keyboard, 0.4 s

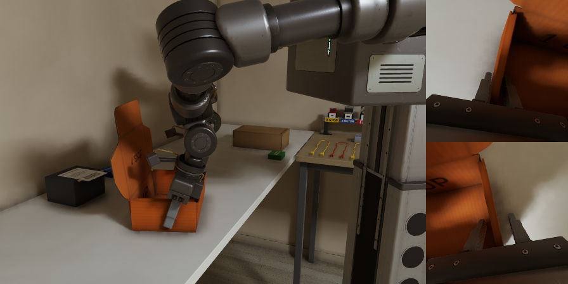R -90 355 946, -32 94 10, 6 -8 99, 44. L -101 362 729, -35 94 2, 5 0 100, 23. Base. Camera 1191, 0 23 97, 100 0 0

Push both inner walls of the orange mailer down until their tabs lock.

L> z21
